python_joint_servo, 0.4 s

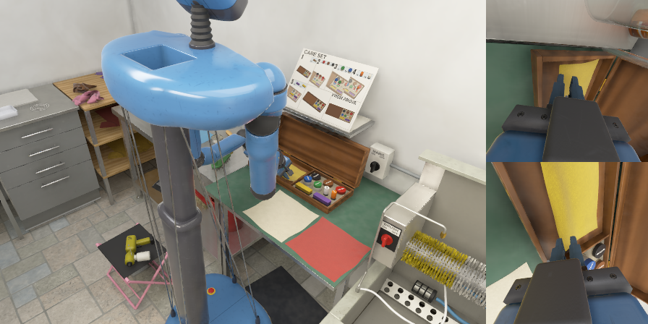R joints -38 11 78 -22 -64 -47, 538 45 906, 55 0 -83, 83 0 55, 14. L joints 5 -4 96 3 -59 84, 536 244 908, 55 0 -83, 83 0 55, 14. Torso joints 816. Base. Camera -586 -886 1949, 55 62 -56, 75 -66 0
right.servo_j([-0.663, 0.193, 1.369, -0.392, -1.110, -0.813])
right.gripper.move(0.014)
left.servo_j([0.084, -0.064, 1.681, 0.053, -1.031, 1.473])
left.gripper.move(0.014)
torso.move(0.816)
base.move(0.000, 0.000, 0.000)

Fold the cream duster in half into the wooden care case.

right.servo_j([-0.660, 0.193, 1.520, -0.289, -1.342, -0.898])
left.servo_j([0.085, -0.055, 1.821, 0.040, -1.298, 1.485])
